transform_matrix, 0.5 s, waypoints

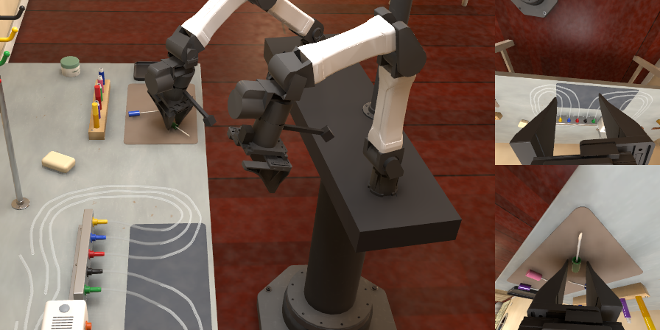R 491 -112 14, 23 -35 -91, 85 53 1, 32. L 361 360 198, 28 2 -96, -8 100 0, 75. Camera 712 1489 1163, -21 -76 -62, -97 22 5
right matrix: -0.478 0.847 0.232 0.491 0.769 0.532 -0.354 -0.112 -0.424 0.009 -0.906 0.014; gripper: 0.032
left matrix: -0.957 -0.083 0.277 0.361 -0.080 0.997 0.023 0.360 -0.278 -0.001 -0.961 0.198; gripper: 0.075

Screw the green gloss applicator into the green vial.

right matrix: -0.528 0.848 0.037 0.492 0.846 0.530 -0.060 -0.116 -0.071 0.000 -0.998 0.022
left matrix: -0.957 -0.084 0.276 0.361 -0.081 0.996 0.023 0.360 -0.277 0.000 -0.961 0.198
